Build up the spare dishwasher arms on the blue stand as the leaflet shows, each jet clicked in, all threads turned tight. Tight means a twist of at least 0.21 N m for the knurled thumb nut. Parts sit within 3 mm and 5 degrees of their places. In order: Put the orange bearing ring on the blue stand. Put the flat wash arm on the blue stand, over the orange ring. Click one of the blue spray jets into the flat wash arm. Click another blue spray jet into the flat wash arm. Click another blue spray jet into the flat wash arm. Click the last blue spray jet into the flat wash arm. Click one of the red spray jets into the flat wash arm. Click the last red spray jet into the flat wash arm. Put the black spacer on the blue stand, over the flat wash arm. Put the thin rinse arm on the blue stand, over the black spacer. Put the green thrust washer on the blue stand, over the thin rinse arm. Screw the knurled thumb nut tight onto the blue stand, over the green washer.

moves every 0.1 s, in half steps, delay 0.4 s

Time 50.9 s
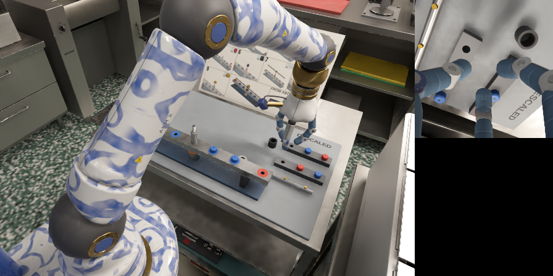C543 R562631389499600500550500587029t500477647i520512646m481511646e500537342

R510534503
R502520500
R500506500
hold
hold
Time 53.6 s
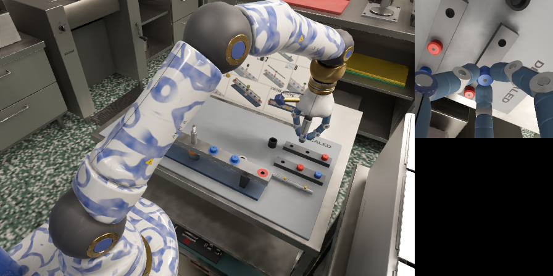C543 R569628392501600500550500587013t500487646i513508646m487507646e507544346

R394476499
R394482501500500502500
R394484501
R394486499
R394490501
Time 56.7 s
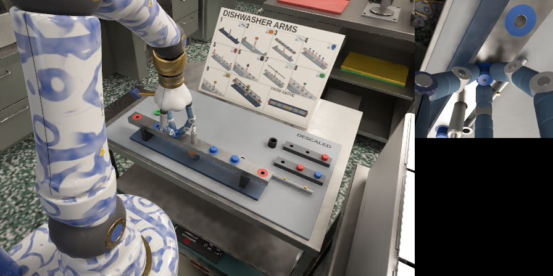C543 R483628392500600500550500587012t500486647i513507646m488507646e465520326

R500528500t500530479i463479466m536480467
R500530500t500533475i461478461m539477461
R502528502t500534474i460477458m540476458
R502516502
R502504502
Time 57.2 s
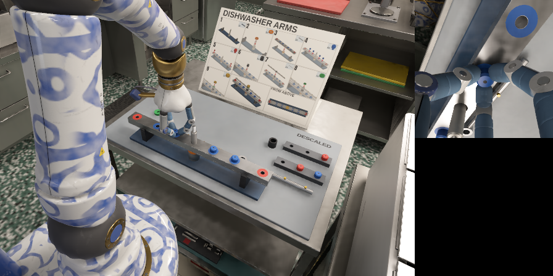C543 R482629392500600500550500587010t500488645i512507645m488507645e466520327

R500498502
R500494502
hold
R500494500
hold
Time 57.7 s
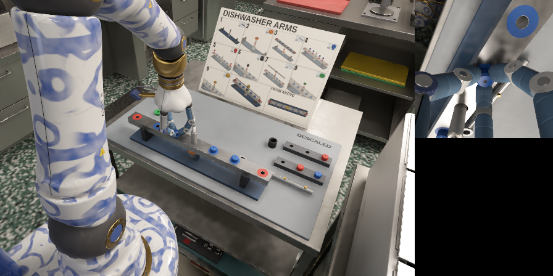C543 R483629392500600500550500587010t500488645i512507645m488507645e466520327

hold
hold
R500502502t500519489i476486483m524486483
R500506502t500501500i499500500m501500500
Rt500499500i501500500m499500500
R500498500t500499500i501501500m499501500
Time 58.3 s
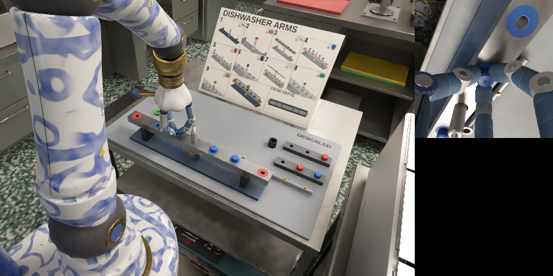C543 R483628392500600500550500587010t500488645i512507645m488507645e465520326

R504472500t500499499i501501499m499501499
R510440497t500499499i501501499m499501499
R535424489t500494500i504503500m495503500
R565430484t500493501i505503501m495503501
R589454480t500494501
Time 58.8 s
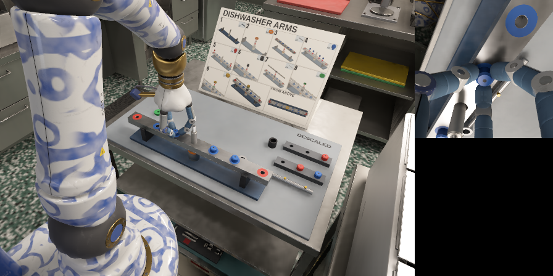C543 R483628392500600500550500587015t500485646i514508646m486508646e466520327

R602478475m497502501
R608498474
R608508476t500499500
R608516474
R606522475
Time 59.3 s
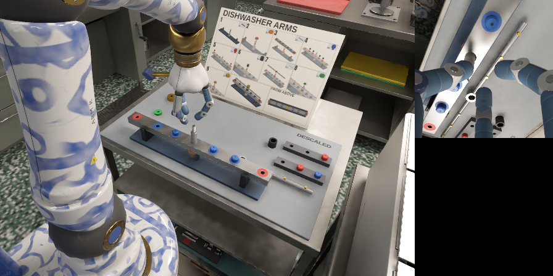C543 R495612389500600500550500587026t500479646i518511646m482510646e465518320

R606528475
R604530477
R602532477
R602536477
R602540477
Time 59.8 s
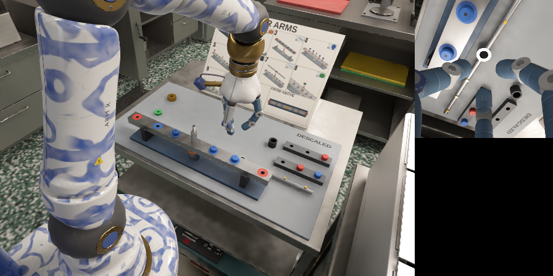C543 R525614382499600500550500587029t500477646i519511646m480512647e474521326

R602542477
R600546477
R597548479
R585548483
R569548486
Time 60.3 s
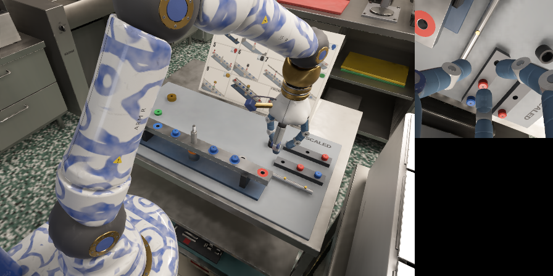C543 R553624376499600500550500587029t500477646i519511646m480512647e491528334

R539546493
R512540499
R500524502
hold
hold
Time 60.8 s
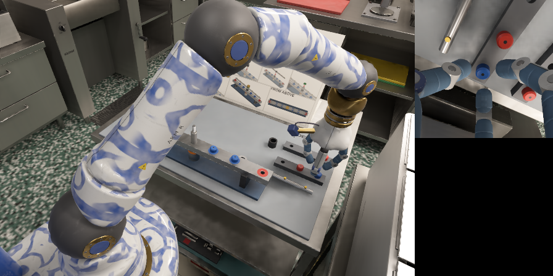C543 R577637370499600500550500587029t500477646i519511646m480512647e509541338

hold
Rt500504500i497498500m504497500
hold
Rt500504500m504497500
Rt500504500i497498500m505498500
Rt500504500i497498500m505498500
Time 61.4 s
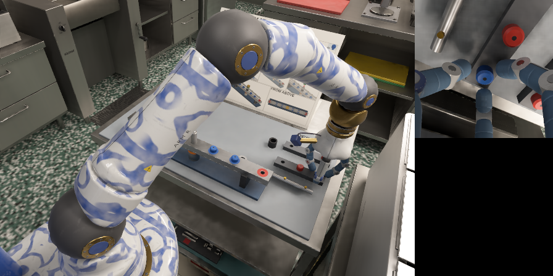C543 R579642370500600500550500587029t500477646i519511646m480512647e511544339

Rt500504500i497498500m505498500
Rt500504501i496498501m505497500
Rt500501499i498499499m502498498
Rt500504498i494497497m506496496
Rt500507496i490494494m510494494
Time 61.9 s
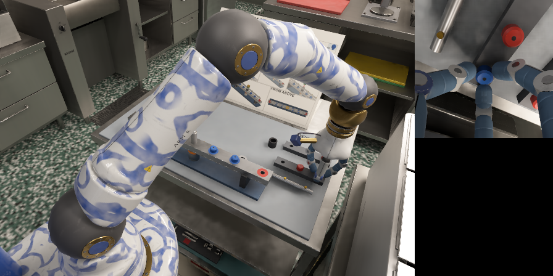C543 R579642370500600500550500587017t500483646i515509646m486508647e511544339

R500492500t500508496i490494494m511494494
R498478500
R486464503
R463450509
R437444518
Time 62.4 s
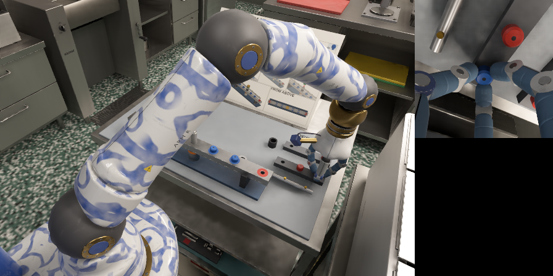C543 R579642370500600500550500587013t500485646i514508646m488507646e511544339

R418446523
R406452526
R400458527
R396464527
R396468527
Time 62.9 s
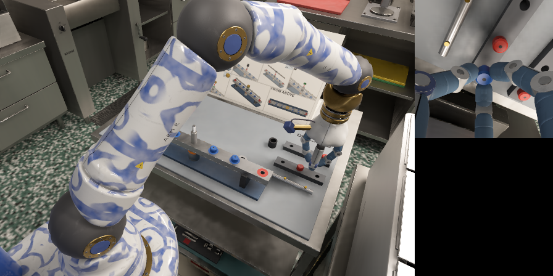C543 R571632372501600501550499587013t500485646i513507646m488507646e504537338

R396470529
R396470529
R394474529
R394476529
R394478529
